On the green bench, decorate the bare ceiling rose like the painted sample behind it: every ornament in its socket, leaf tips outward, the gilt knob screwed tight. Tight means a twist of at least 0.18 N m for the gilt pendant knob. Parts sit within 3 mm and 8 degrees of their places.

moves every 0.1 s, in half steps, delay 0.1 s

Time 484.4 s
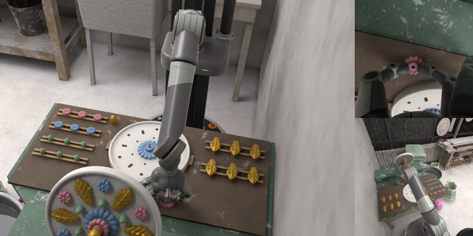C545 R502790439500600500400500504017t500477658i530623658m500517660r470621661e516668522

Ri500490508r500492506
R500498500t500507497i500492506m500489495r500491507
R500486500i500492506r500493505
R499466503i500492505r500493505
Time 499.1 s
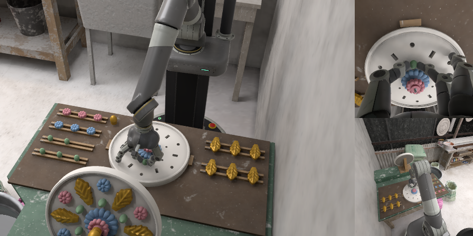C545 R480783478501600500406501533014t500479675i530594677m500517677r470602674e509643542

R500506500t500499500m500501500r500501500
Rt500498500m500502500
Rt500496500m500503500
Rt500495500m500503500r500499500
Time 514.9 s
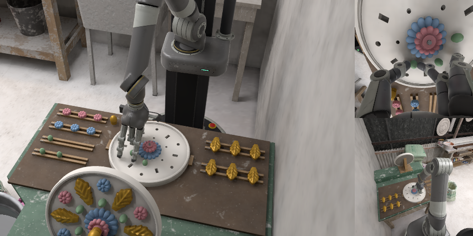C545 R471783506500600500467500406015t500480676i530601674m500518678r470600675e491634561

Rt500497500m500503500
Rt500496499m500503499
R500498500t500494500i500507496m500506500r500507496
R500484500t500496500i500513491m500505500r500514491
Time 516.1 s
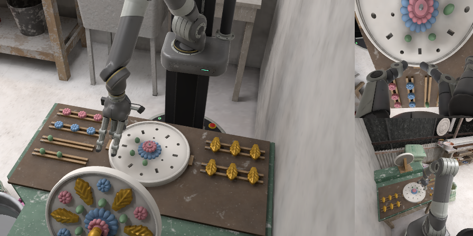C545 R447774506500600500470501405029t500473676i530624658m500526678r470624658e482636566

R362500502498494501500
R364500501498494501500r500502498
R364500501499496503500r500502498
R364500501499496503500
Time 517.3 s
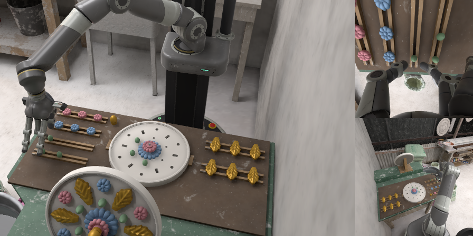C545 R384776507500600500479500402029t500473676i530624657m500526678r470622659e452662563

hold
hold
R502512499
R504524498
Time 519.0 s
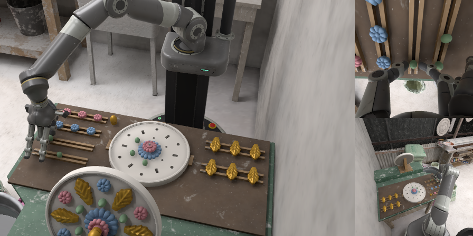C545 R385785507500600500479500402021t500476676i530624657m500521678r470621660e450666562

Rt500504500m500495500
Rt500500501m500499500
Rt500503499i500498502m500494498r500502498
Rt500507497i500494505m500488495r500498501
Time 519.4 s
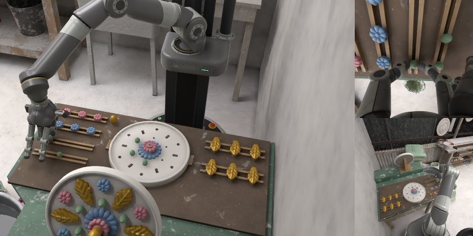C545 R384785507500600500479500402017t500478676i530624657m500519679r470621660e450666562

Rt500509496i500493506m500485494r500494505
Ri500492506m500487494r500493506
Rt500510497i500492506m500486495r500494504
R502498499i500492506r500495503
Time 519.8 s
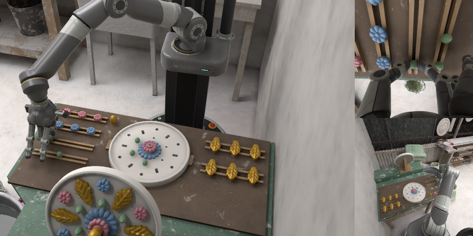C545 R384785507500600500479500402014t500479675i530616663m500517677r470613666e450666562

R502486499i500492505r500495503
R502470499i500492505r500493504
R505452502500502500500i500492505r500492505
R517446502500506500500i500492505r500493504
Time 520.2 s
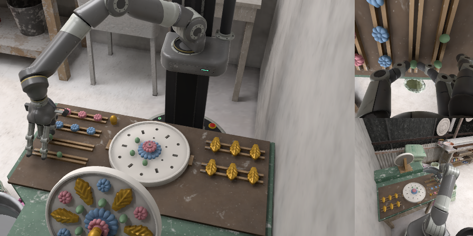C545 R385780507500600500479500402014t500479676i530607670m500517678r470606671e452662563

R545462503500514500500i500492504r500495503
R574486503502524499500i500493503
R600498505502532499500i500494502r500497501
R618498504500538500500
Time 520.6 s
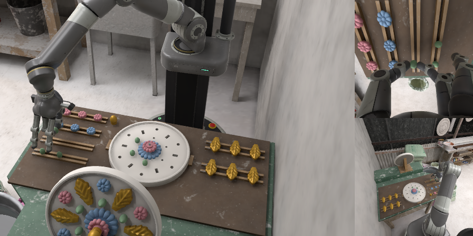C545 R400774508500600500462500408014t500479676i530596675m500517678r470599675e462651564

R626498507500542500500
R626498507501542497500i500499501r500497501
R625500508501540497500
R626500507502540499500
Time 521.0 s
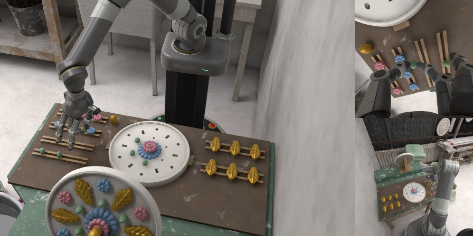C545 R425774509500600499437499422014t500479676i530595676m500517678r470597675e478639564

R626500507502542499500
R625500505501542497500
R625500507501540497500
R625498507502540499500
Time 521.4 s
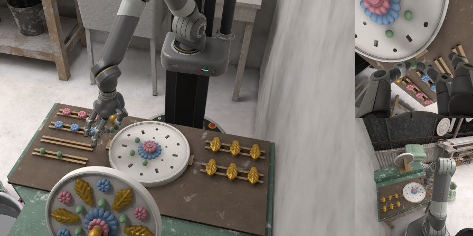C545 R457774510500600500414500450014t500479676i530594676m500517678r470596676e494631565

R624498506502540499500
R619500506500538500500
R594502506499532498500
R568504504501522497500e521494505
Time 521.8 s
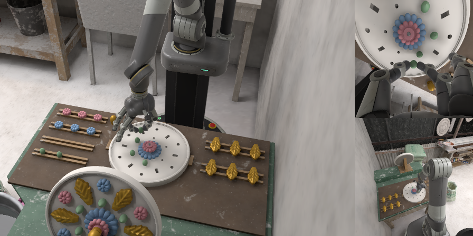C545 R483774512499600499403499476014t500479676i530594676m500517678r470595676e508627567

R538512502501512497500
R515518499
R504512500500502500500
hold
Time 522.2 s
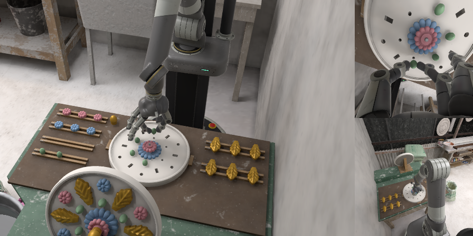C545 R488776512500600500402500482014t500479676i530594676m500517678r470595676e509627566

hold
hold
R499508498
R499516498
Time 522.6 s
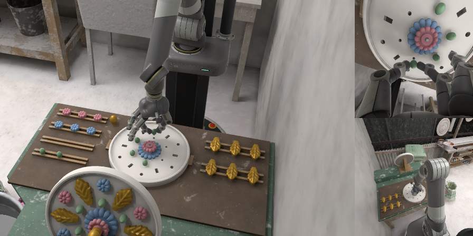C545 R488777512500600500402500482014t500479676i530594676m500517678r470595676e508627565

R500520500
R500522500
R500518500
R500514500
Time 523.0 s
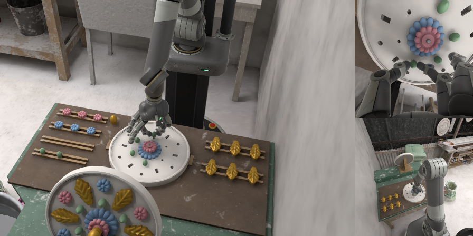C545 R488781512500600500402500482014t500479676i530594676m500517678r470595676e507629562

hold
hold
hold
R500502500t500505498m500493497
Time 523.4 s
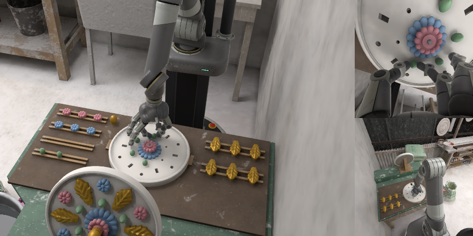C545 R488783512500600500402500482014t500479676i530594676m500517678r470595676e507630561

R500504500t500501500m500499500
R500504500t500498500m500501500
Rt500497500m500502500
Rt500496500m500503500
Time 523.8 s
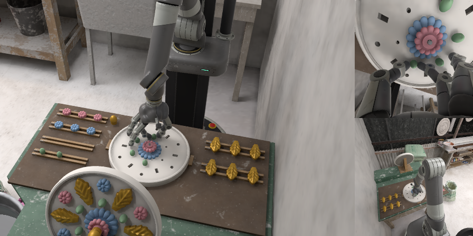C545 R488783511500600500402500482018t500477676i530594676m500519678r470595676e507630561

R500498500t500494500i500509496m500507500r500508496
R500484500t500496500i500519490m500506500r500518490
R498470501i500523486r500520488
R493458499500496500500i500519487r500518488
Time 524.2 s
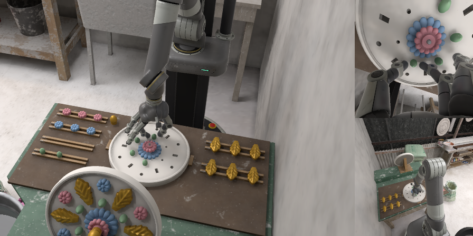C545 R488780512500600500402500482029t500473676i530611668m500525678r470610668e508628563

R480456497502492499500i500512490r500513490
R451472490502486499500i500507494
R420492482500476500500i500504496r500505496
R394502476500466500500i500503498
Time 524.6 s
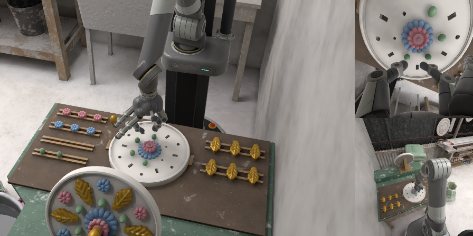C545 R477773509500600500404500471030t500473676i530623658m500526678r470623658e504628566

R379502474500462500500
R373500476500460500500
R372500474500460500500
R374500473498460501500
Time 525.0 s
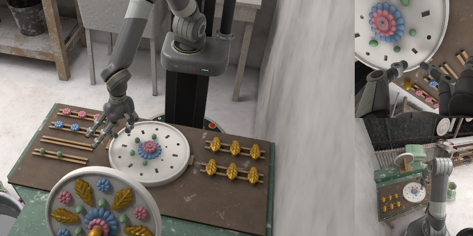C545 R449774504501600500418501443030t500473676i530625657m500526678r470625657e489635561

R374500473498460501500
R372500474498460501500e423548492
R372500474498460501500e423554492
R372500474499462503500e428560489
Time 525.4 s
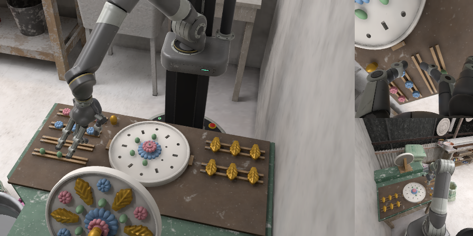C545 R420774498501600500440501420030t500473676i530624657m500526678r470625657e472646559

R374500473499460503500
R379500474498462501500
R385500476498464501500
R401500481499468503500
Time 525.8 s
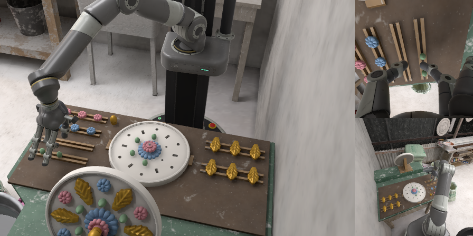C545 R393774493501600501466501406030t500473676i530624657m500526678r470625657e456664556

R420502482499476503500
R449508486499484503500
R477514495
R495510498498498501500
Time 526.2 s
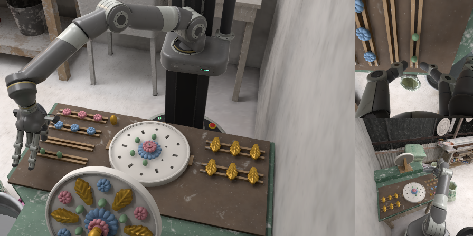C545 R381776490501600501479501402030t500473676i530624657m500526678r470625657e450676553

hold
R500500500
hold
hold
R502508499
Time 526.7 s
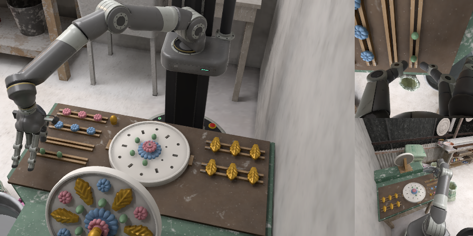C545 R381776490501600500479500402030t500473676i530624657m500526678r470625657e450676553

R502520499
R502530499
R500532500
R500528500
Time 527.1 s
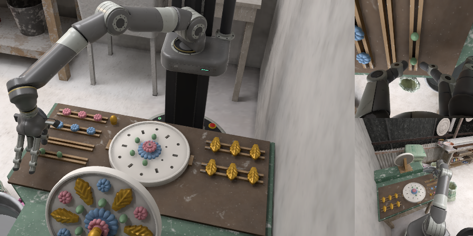C545 R381782490501600500479501402030t500473676i530624657m500526678r470625657e449679552

R500520500
R500510500
R500504500
hold
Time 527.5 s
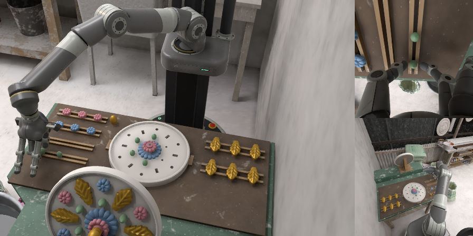C545 R381785490501600500479500402030t500473676i530624657m500526678r470625657e449681552

hold
Rt500503500m500497500
Rt500505500m500495500
Rt500505500m500495500
Rt500505500m500495500
Rt500505500m500495500
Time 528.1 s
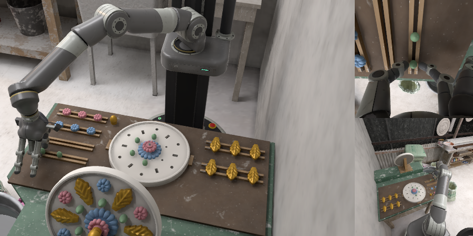C545 R381785490501600500479500402020t500477676i530624657m500521678r470625657e449680552

Rt500505500m500495500
Rt500501500m500499500
Rt500504498i500499501m500494497r500499501
Rt500507497i500496504m500488495r500496504
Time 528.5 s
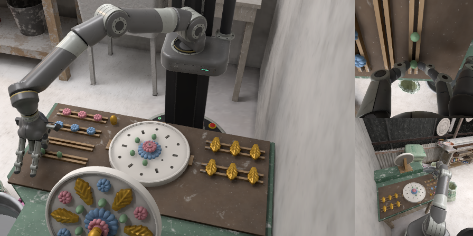C545 R381785490501600500479500402017t500479677i530624657m500519679r470624657e449680552

Rt500510496i500491507m500485494r500491507
Ri500491507r500491507
Rt500510496i500492506r500492506
Ri500492506r500492506
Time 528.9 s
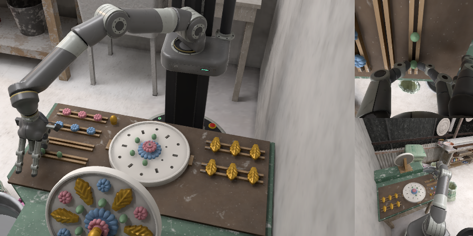C545 R381785490501600500479500402014t500480676i530615665m500518678r470615665e449681552

R500488500i500492505r500492505
R500474500i500492505r500492505
R507444501i500492505r500492505
R516416500i500492505r500492505
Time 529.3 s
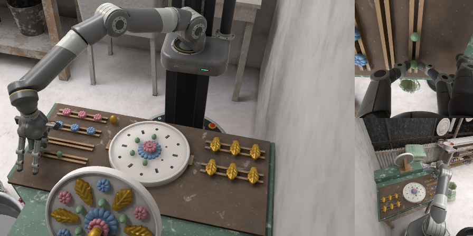C545 R381781490501600500479500402014t500480676i530606671m500518678r470606671e450677553

R543418504
R575446509500498500500
R605472509500496500500
R622490511502496499500
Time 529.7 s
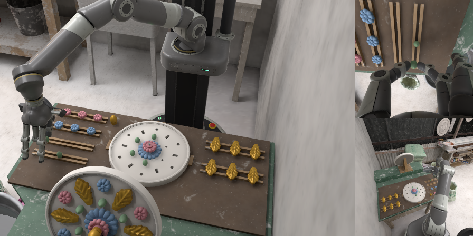C545 R393766491500600499480499402014t500480676i530600675m500518678r470600675e460658557

R629498512502496499500
R629500512502496499500e557438521
R631498511502496499500
R631500511502496499500
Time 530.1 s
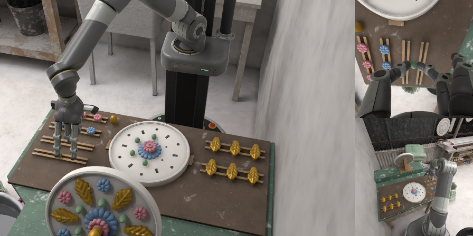C545 R422766493499600500483500401014t500480676i530600675m500518678r470600675e474642562

R631500511501496497500
R629500512501496497500
R629498512502496499500
R629498512502496499500
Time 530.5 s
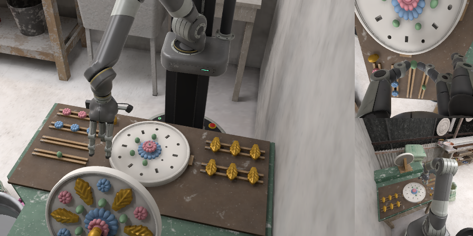C545 R452766496500600500486500401014t500480676i530599675m500518678r470599675e488633565

R629500512501494497500
R629500512
R627502511500496500500
R621508509500496500500
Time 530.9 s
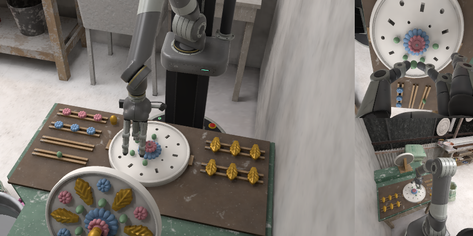C545 R481765498500600500489500401014t500480675i530599675m500518678r470599675e500628568

R596528509502496499500
R565550506
R533550502
R513534502
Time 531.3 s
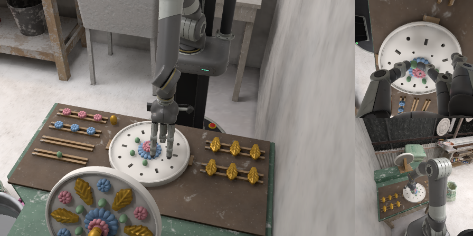C545 R500773500499600501492501400014t500480675i530599675m500518678r470599675e504629563

R503514501
R500504500
hold
hold
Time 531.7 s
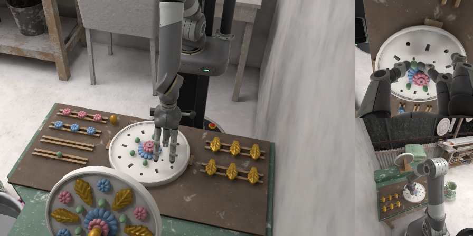C545 R501776500500600500492500400014t500480675i530599675m500518678r470599675e504630561

R500508500
R500516500
R502520499
R502520499
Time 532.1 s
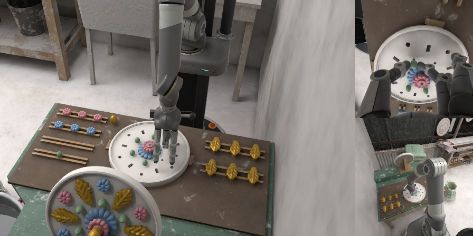C545 R501779500500600500492500400014t500480675i530599675m500518678r470599675e503631559

R500518500
R498514501
hold
R500502500
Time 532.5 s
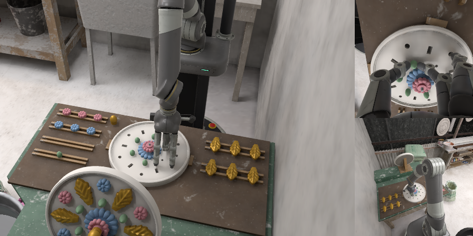C545 R501782500500600500492500400014t500480675i530599675m500518678r470599675e503633557

hold
hold
R500502500t500507498m500489496
R500504500t500502499m500496499
Rt500499500m500501500
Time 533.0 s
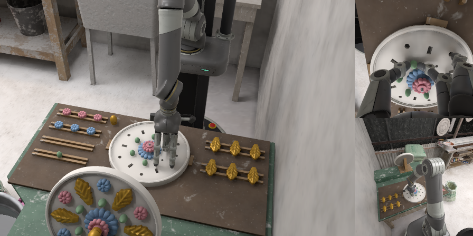C545 R501783500500600500492500400015t500480676i530599675m500518678r470599675e503633557

Rt500498500m500502500
Rt500497500m500503500
R500498500t500496500m500504500
R500486500t500495500i500512492m500505500r500512492
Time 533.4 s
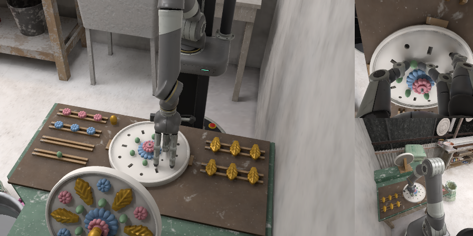C545 R501783500500600500492500400020t500477676i530599675m500521678r470599675e503633557

R498470501i500518488r500518488
R493448499i500519487r500519487
R483438498i500514489r500514489
R453456494500502500500t500499500i500509493r500509493e482488530
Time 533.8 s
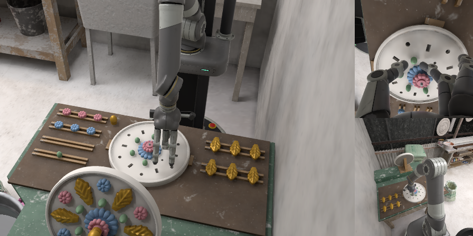C545 R500774500500600500492500400028t500473676i530617663m500525678r470617663e504629564

R421482488
R394498485501504497500i500503498r500503498
R377500483502506499500
R372500483500506500500
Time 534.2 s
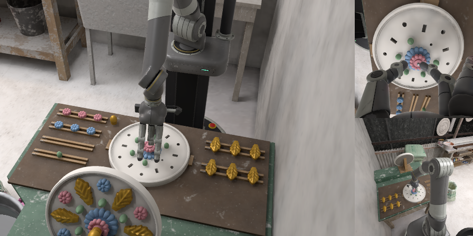C545 R481770497500600500489500401029t500472676i530624657m500525678r470624657e494631564

R372500483i500501499r500501499
R372500483498504501500
R372500483499506503500
R370500482501506502500i500502498r500502498
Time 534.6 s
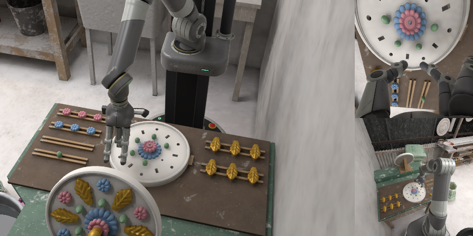C545 R448770493500600500485500401029t500472676i530623658m500525678r470623658e482638561

R371500481500504500500
R372502483498504501500
R373500485499506503500
R377500483
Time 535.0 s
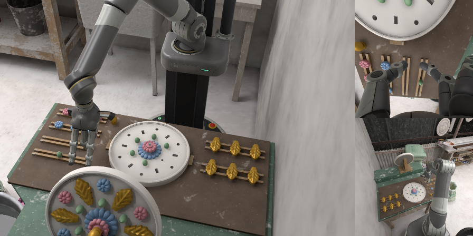C545 R423770490501600501482501402029t500472676i530623659m500525678r470623659e469650557

R386502482498504501500
R412512489498504501500
R443520492
R472524495
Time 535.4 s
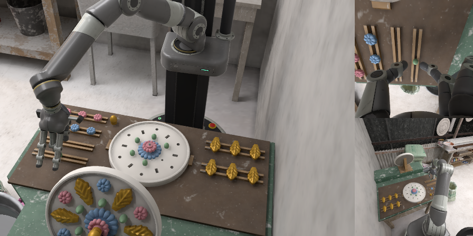C545 R400772487501600501479501402029t500472676i530623659m500525678r470623659e459663553

R492522498
R500514500
hold
hold
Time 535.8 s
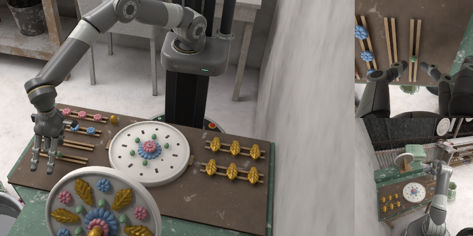C545 R398776486500600500479500402029t500472676i530623659m500525678r470623659e458665552

hold
R502510499
R502522499
R500530500
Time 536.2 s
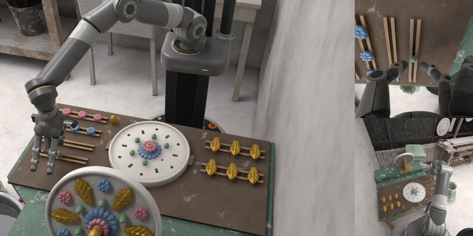C545 R398778486500600500479500402029t500472676i530623659m500525678r470623659e457666552

R500532500
R500528500
R500518500
R500508500
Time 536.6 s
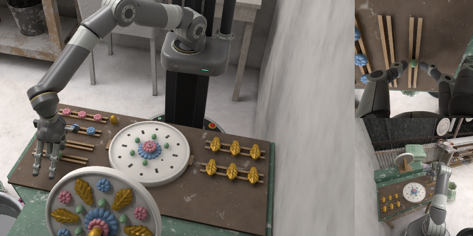C545 R398784486500600500479500402029t500472676i530623659m500525678r470623659e456669551

hold
hold
hold
Rt500505500i500502498m500495500r500502498
hold
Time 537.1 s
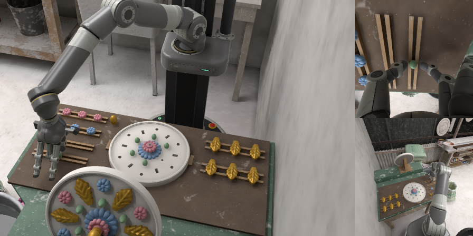C545 R398785486500600500479500402028t500473676i530623659m500524678r470623659e456669551

Rt500505500m500495500
Rt500505500m500495500
Rt500505500m500495500
Rt500505500m500495500
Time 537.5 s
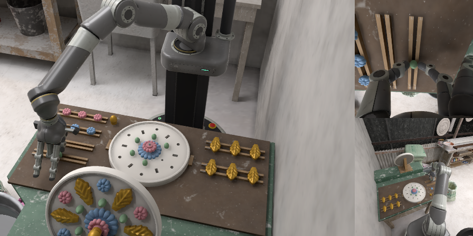C545 R398785486500600500479500402016t500479676i530622660m500518679r470622660e456669551

Rt500502499m500496498
Rt500505497i500500499m500491496r500500499
Rt500509496i500496503m500486494r500496503
Rt500510496i500493506m500486494r500493506
Ri500493505r500493505
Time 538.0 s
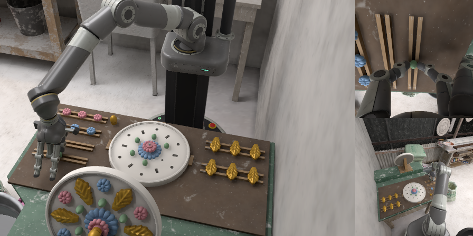C545 R398785486500600500479500402014t500479676i530615665m500517678r470615665e456669551

Ri500495503m500486495r500495503
R500492500i500496503r500496503
R500480500i500493504r500493504
R503460501500502500500
